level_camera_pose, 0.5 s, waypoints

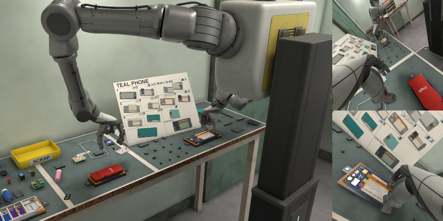R 225 662 1410, 10 99 -13, -62 16 77, 13, tips 16 30 122, 18 72 124, 6 47 80, -11 43 71. L -210 600 1137, 0 100 0, -77 0 -63, 63, tips 12 -11 134, 25 -91 135, 6 -90 135, -11 -43 72. Base. Camera 697, 1 37 93, 100 -2 0
R556665602510599487438516577013t500500500i500500500m500500500r500500500 L447650534500600500423500437063t500500500i500500500m500500500r500500500 B500500500

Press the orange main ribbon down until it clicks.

R543667593511599487438517577013t499500500 L447650534500600500423500437064
